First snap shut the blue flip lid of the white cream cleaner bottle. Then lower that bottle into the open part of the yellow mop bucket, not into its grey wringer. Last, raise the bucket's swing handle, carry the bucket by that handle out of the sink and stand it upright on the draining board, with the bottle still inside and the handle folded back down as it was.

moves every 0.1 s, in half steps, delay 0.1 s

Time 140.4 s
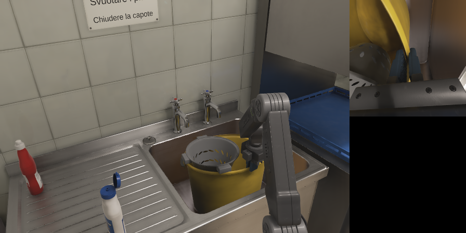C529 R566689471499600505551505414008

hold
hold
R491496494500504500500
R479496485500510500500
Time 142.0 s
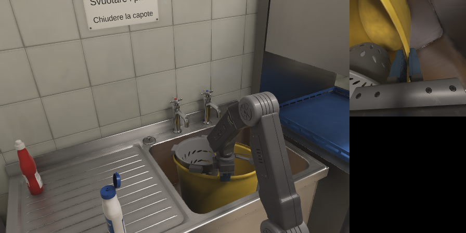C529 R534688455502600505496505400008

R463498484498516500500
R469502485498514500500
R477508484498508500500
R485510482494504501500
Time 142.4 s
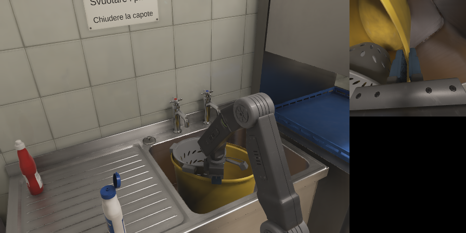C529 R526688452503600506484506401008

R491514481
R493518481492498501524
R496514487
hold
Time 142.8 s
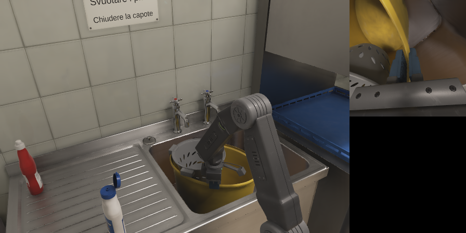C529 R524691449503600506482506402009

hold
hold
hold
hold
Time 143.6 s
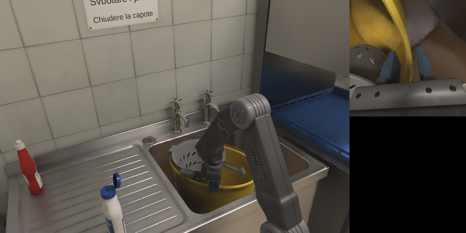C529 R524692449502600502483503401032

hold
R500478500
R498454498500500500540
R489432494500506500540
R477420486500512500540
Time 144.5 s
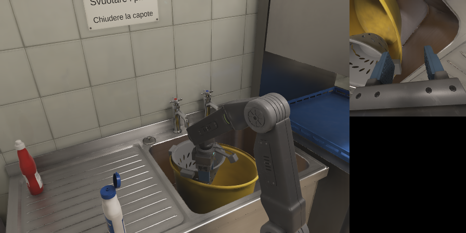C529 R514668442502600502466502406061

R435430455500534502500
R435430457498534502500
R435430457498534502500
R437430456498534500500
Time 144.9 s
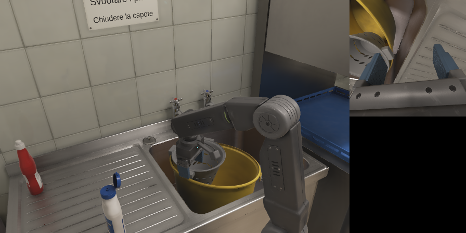C529 R500653432502600501444502417085

R437430456498534500500
R435430457500534502500
R435430457500534502500
R435432457498534500500
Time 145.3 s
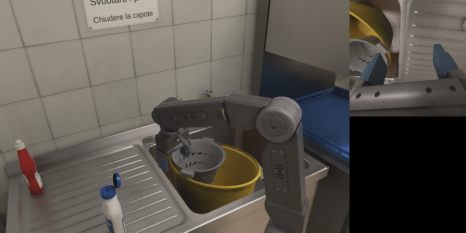C529 R487637423501600501425501434085

R433436455498532500500
R430440452498528502500
R426452448500524502500
R421466445500518500500
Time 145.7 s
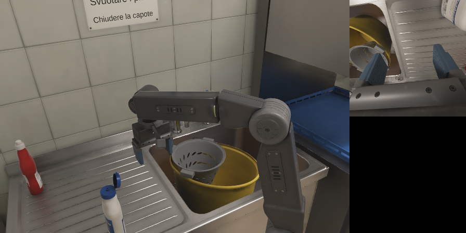C529 R472624413501600500412501453085

R416482442498510500500
R414492442498504502500
R417500444
R423502447
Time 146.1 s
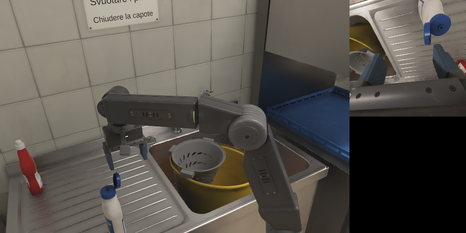C529 R454620400500600500409500459085

R440502458500500500500
R456502471
R477500486
R493500495
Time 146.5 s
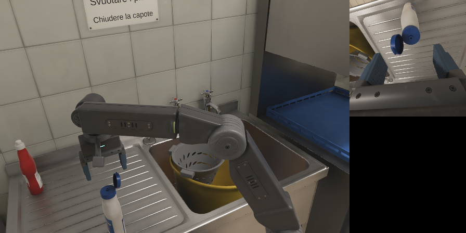C529 R442620392501600500409501459085

hold
hold
R508504499500494500494
R514512498500488500500
R510520498
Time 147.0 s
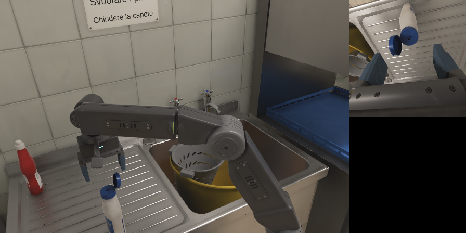C529 R442621392501600500410500457085

R504530499
R502544500
R500554500
R500554500
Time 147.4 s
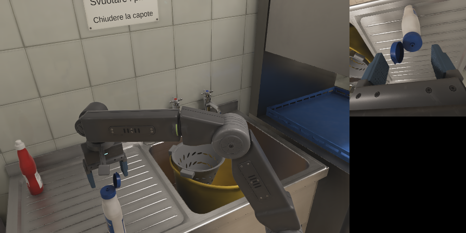C529 R444627392501600500411500454079

R500550500
R500536500
R500520498500500498492
R498504498506500489500
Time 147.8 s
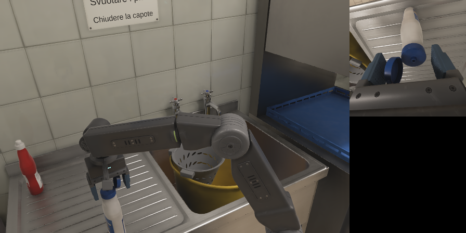C529 R444637392501600500411500454079

R498496498512500477489
R496490499515500471500
R496490499517500469493
R495490497517500469500
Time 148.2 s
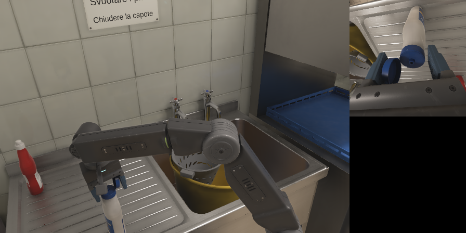C529 R443637391514599507412516455068

R493488495517498469494
R491490496517498469500
R491488494515500471500
R484470493503500493500
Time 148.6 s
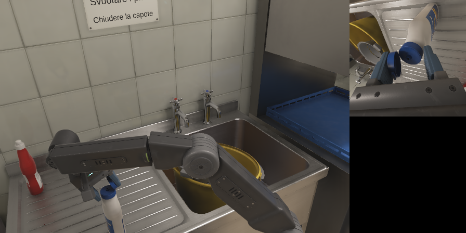C529 R442635390537591519419541458055

R478454490489500520500
R474466488483500531500
R471492485483500531500
R473510485485500529500
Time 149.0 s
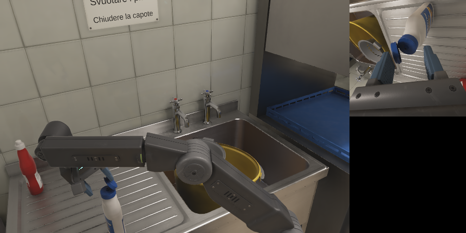C529 R438628388530594515417534456055

R477516488485502531500
R482520493483502531500
R489522496485500529500
R495524497491500518500
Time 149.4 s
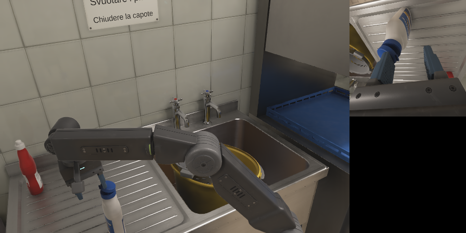C529 R433631386508600504411509454055

R498524498
R500532498498500500500
R500536498
R500538498
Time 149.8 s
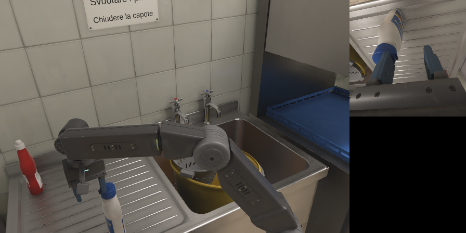C529 R432633385500600500411500454055

hold
hold
R500512498498500500509
R502490500
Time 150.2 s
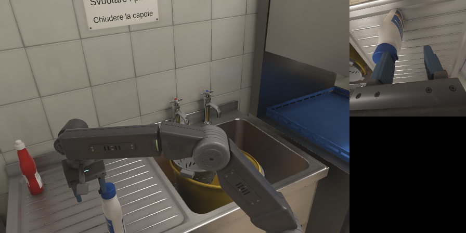C529 R432633385500600501411501454055

R518484509496506501500
R536486518496512501500
R542494521496516501500
R540496519496514501500
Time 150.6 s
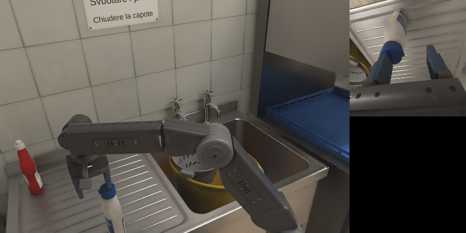C529 R436631387501600499409501458064

R525508514498508498500
R509520504
R500530500
R500532498500500500496
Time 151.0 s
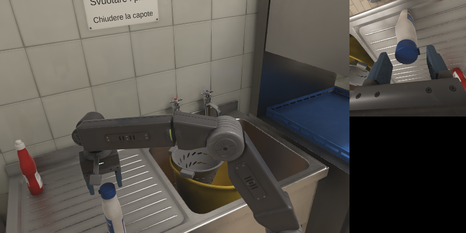C529 R441633390501600497407500464064

R500524500
R500512500
hold
R500502500500500500496
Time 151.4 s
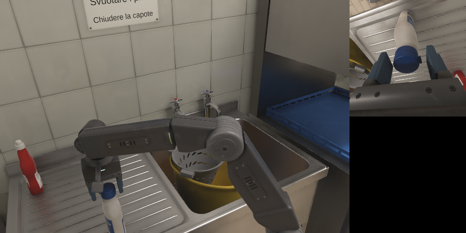C529 R441638390501600497407500464060

hold
R500500500500500500496
hold
R500500500500500500496
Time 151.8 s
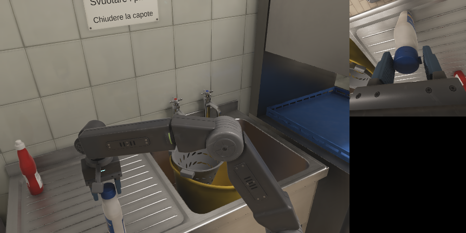C529 R441638390501600497407500464052

hold
R500500500500500500496
hold
R500500500500500500496
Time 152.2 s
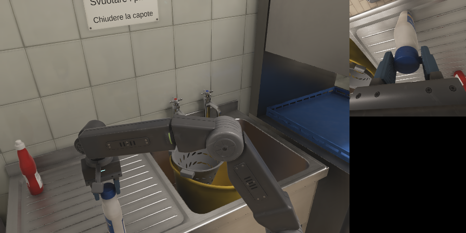C529 R441638390501600497407500464046

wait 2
R500480500
R505460503
R526450520502504500500
R552452539502508500500
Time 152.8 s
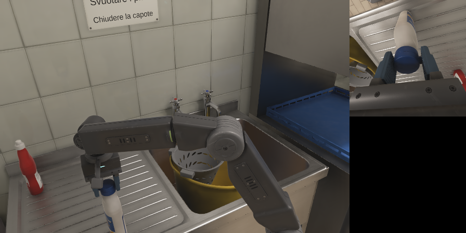C529 R442633391501600497407500464046

R575468556500512500500
R584482560500514500500
R587492564500514500500
R587492564500512500500
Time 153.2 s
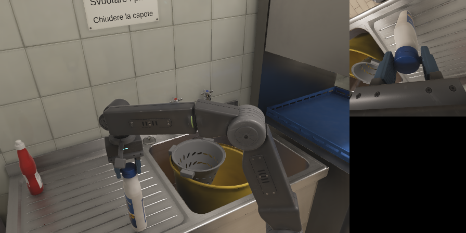C529 R458629402501600497404500473046

R589492563502512500500
R589492563502514498500
R587492564500514498500
R587492564500514500500
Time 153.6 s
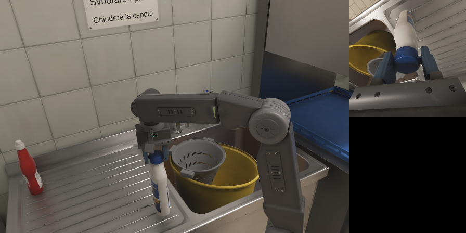C529 R477628416501600497402500483046

R587492564500514500500
R587490564500512500500
R587492564500512498500
R587492566502514498500
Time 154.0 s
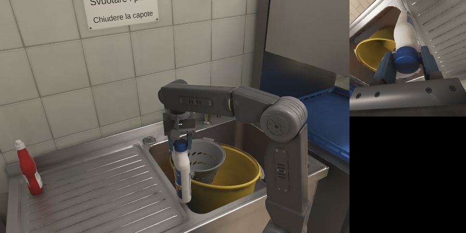C529 R496627430500600497400500492046

R587492566502514498500
R587492564502512500500
R587492564500512500500
R587492566500514500500
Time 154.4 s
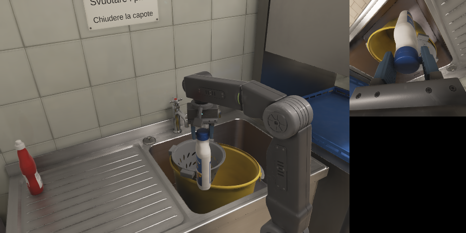C529 R515627443500600497400500502046

R587492568500514498500
R589492565502514498500
R587492564502514498500
R585492564500512500500
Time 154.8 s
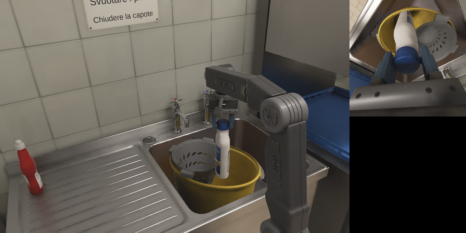C529 R534626457500600497401500513046

R580492559500512500500
R572494552502510500500
R556494543502508498500
R540494531500506498500
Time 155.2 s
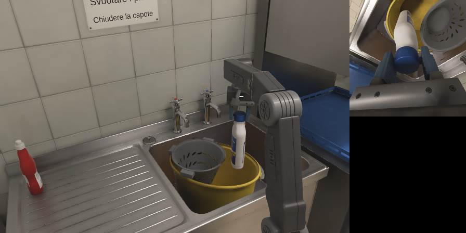C529 R550626469499600497402500521046

R521494517500504500500
hold
hold
hold
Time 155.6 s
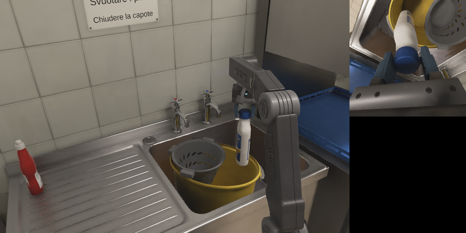C529 R554626472500600497403500523046

hold
R500516502500498500500
R501540504500496500500
R500564502
R500580500
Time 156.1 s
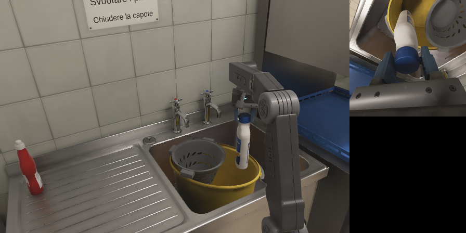C529 R554632472500600498402500522046

R500592500
R500596500
R502596498
R502596498
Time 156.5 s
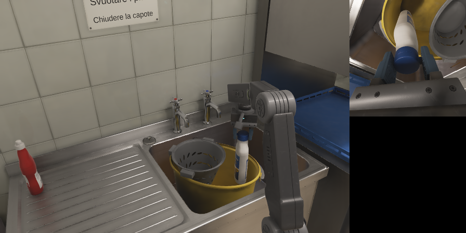C529 R554653472500600498402500521046

R500596498
R500598498
R500598498
R502596500
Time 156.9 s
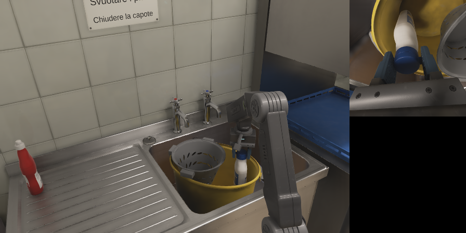C529 R554676472500600498402500521046

R502594500
R500590498
R500574498
R500556500
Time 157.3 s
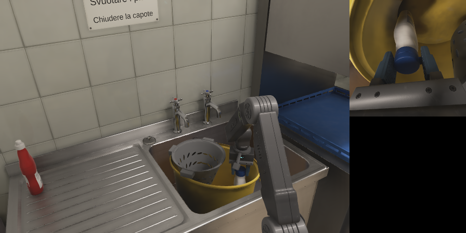C529 R554697472500600498402500522046

R500536500
R500522500
R500516500
R500514500
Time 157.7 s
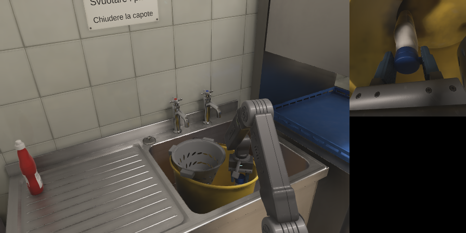C529 R554705472500600497402500522046

R500508500
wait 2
R500506498500500500515
R500504498
R500502498
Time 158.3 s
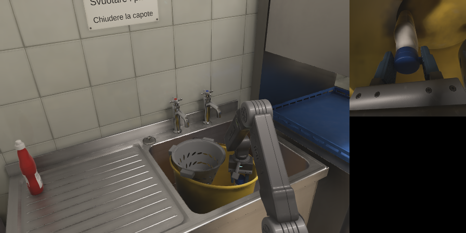C529 R554706472500600497402500521046

hold
hold
R500498500
R500482500
